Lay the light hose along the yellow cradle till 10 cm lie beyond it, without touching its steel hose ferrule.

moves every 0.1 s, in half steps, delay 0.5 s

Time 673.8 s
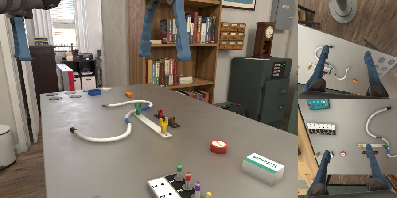C516 R505513374500600500440500580124e429470399 L395517422500600500440500580124e317454452

hold
Re494482497
Re486452492
Re478424485
Re477410478
Re478406471
Re482406464
Re486406457
Re490408449
Re495410441
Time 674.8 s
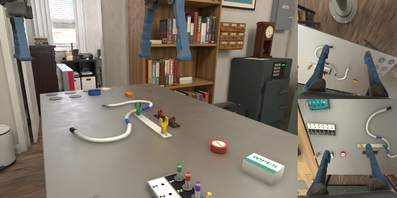C516 R505513374500600500440500580124e427463398 L395517422500600500440500580124e317454452

Re501412435
R496504504500498500460e501424438
R482526525500488500460e491458466
R466550548500478500460e476492502
R452572568500468500500e465518528
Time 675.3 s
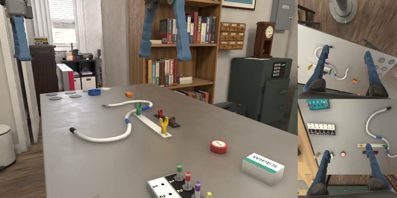C516 R505513374500600500440500580124e423442389 L395517422500600500440500580124e317454452

R446584575500464500500e461528538
R441590577500462500460e461532538
R441590579500462500460e466534536
R441592579500462500460e473528529
R444594577501462501460e481530526
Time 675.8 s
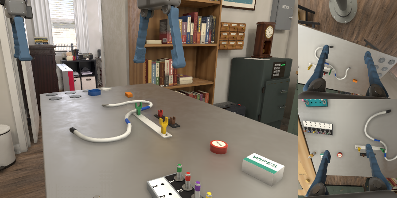C516 R501518379500600500433500574117e422429380 L395517422500600500440500580124e317454452

R448600569501462501480e488536527
R455602562503462500500e487550534
R466602545501466499500e497552533
R478590529501472499500
R489558514500482500500
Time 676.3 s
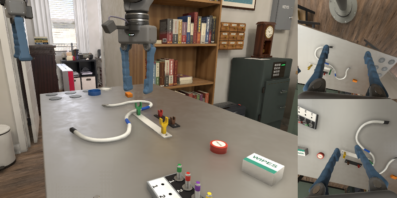C516 R488539396500600499414501551039e414436388 L395517422500600500440500580124e317454452

hold
hold
hold
R500520497503502500500
R498542496503504500500
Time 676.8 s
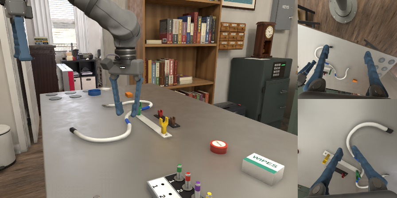C516 R480561407500600499404500527032e413446395 L395517422500600500440500580124e317454452

R498560496501506499500
R499564499501506499500
R499556499
R500544500e517522505
R500528500
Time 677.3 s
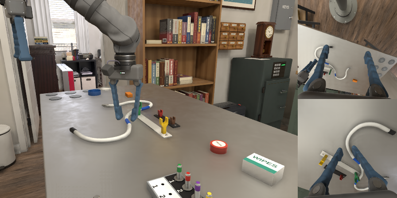C516 R480564408500600500403500526032e414448395 L395517422500600500440500580124e317454452

R500516500
hold
hold
R500506500500500500490
R500506500500500500490
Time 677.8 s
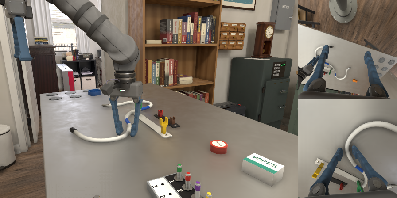C516 R480576407500600501404500529032e417455398 L395517422500600500440500580124e317454452

R500506500500500500490
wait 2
R499506499500500500490
R499506499500500500490
R499506499500500500490
hold
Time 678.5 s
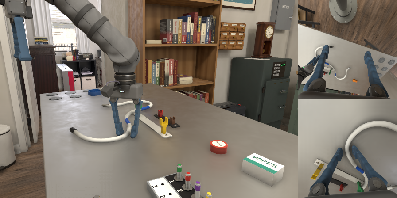C516 R480577407500600501404500529025e418456398 L395517422500600500440500580124e317454452

R500504500500500500485
hold
hold
hold
hold
R500476500500498500500
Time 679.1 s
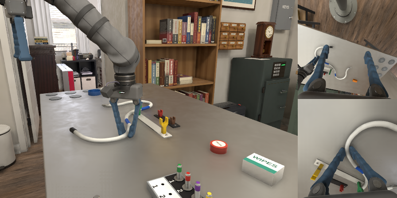C516 R479577407500600501404500529013e418456398 L395517422500600500440500580124e317454452

R500452500500494500500
R500440500500480500500
R500444500500466500500
R501452499500458500500e505456477
R503456500500456500500e509456476
R506458503499454501500
R513462507499452501500
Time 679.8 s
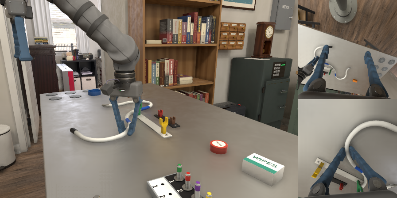C516 R479574407500600501404500528012e417454398 L395517422500600500440500580124e317454452

R524472509500454500500
R533482512500454500500
R537492513500454500500e532506495
R541496514500454500500e524520504
R541500514501454499500e519532512
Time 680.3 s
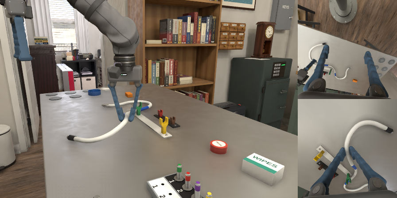C516 R480563407500600501400500498012e417445393 L395517422500600500440500580124e317454452

R541500514501454499500e513536515
R540502516501454499500e513538515
R540500516501454499500e521534509
R541502514501452499500e523532508
R541500514500452500500e523536508
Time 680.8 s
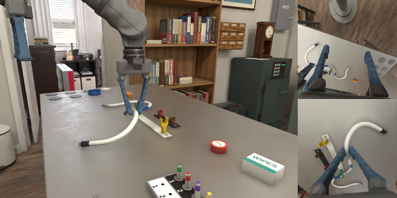C516 R487559410499600500407499462012e423444391 L395517422500600500440500580124e317454452

R541500514500454500500e521540509
R539500514500456500500e519540509
R527500509501470499500e511528505
R513500504
hold
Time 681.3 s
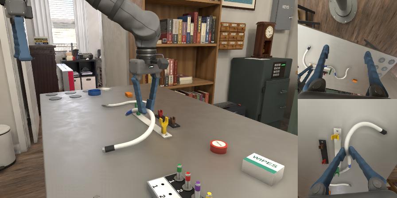C516 R496559413499600500427500432012e427452394 L395517422500600500440500580124e317454452

hold
hold
R501510501500510500500
R503520503499520501500
R503528506497522500500
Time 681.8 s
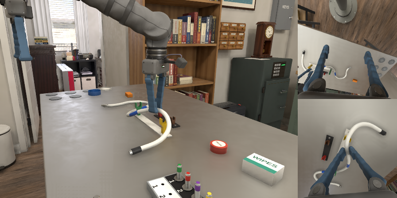C516 R503559416499600500448500414012e430459395 L395517422500600500440500580124e317454452

R503528506499518499500
R500528503
R500528503
R492522514500502500500
R483514533
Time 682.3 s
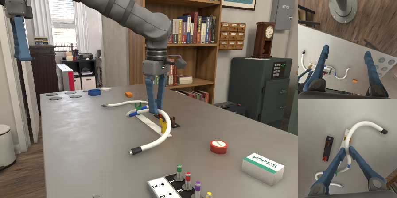C516 R503561416499600500444500417012e431461396 L395517422500600500440500580124e317454452

R473510549500498500500
R466512556501494501500
R463514556501492501500
R465514555501492501500
R469512550501492499500
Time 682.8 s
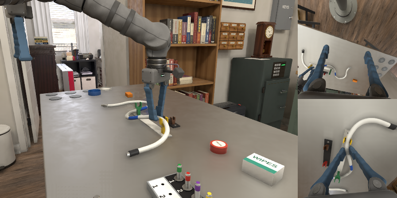C516 R503567417500600499437500422012e431466397 L395517422500600500440500580124e317454452

R474510539500492500500e489510506
R482506525e496502502
hold
hold
hold
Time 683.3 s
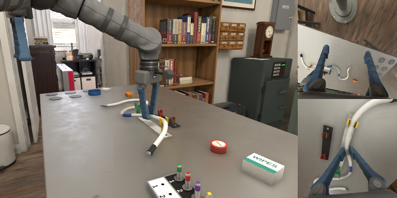C516 R496570429500600500440499420012e426470400 L395517422500600500440500580124e317454452

hold
hold
R501502501500500500528
hold
hold
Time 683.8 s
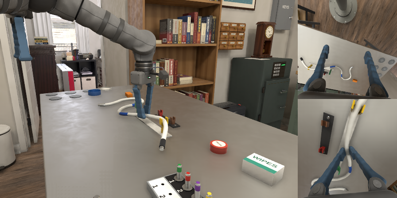C516 R493571434500600499443499418012e424472401 L395517422500600500440500580124e317454452

hold
hold
hold
R500498500
R500484500
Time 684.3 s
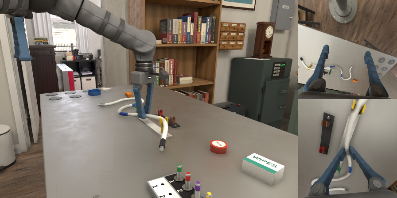C516 R493571434500600499443499418012e425472401 L395517422500600500440500580124e317454452

R500462500
R501434496
R501414490
R502406474503500500500
R503410453
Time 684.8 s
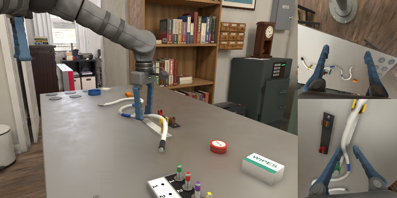C516 R493571434500600499443499418040e425472401 L395517422500600500440500580124e317454452

R504420438e485428478
R504434435e491436478
R503456450
hold
hold
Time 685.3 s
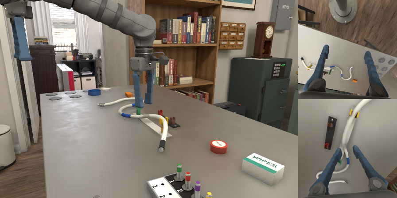C516 R493557432500600500443500418040e422463400 L395517422500600500440500580124e317454452

R501500499
R501500499
hold
hold
hold
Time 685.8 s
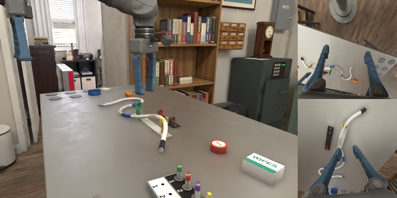C516 R494544421500600501443501418040e419451395 L395517422500600500440500580124e317454452

hold
hold
hold
hold
hold
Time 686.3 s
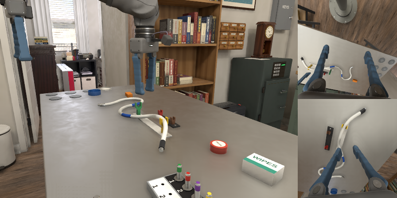C516 R494544421500600501443501418040e419451395 L395517422500600500440500580124e317454452

hold
hold
hold
hold
hold
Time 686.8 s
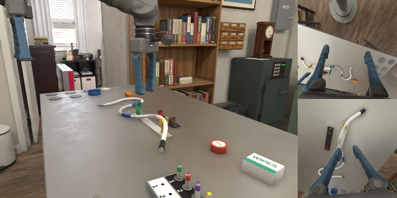C516 R494544421500600501443501418040e419451395 L395517422500600500440500580124e317454452

done
